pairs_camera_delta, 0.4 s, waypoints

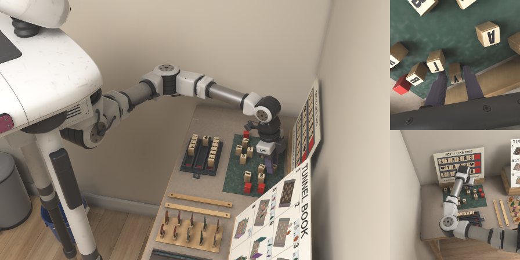R 259 121 1303, 18 82 55, 53 -55 64, 29. Base. Camera 966, 0 -76 -65

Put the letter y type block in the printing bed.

position x=+0 y=+0 z=+0 grip=-17 | base forward=+0 left=+0 turn_left=+0.0
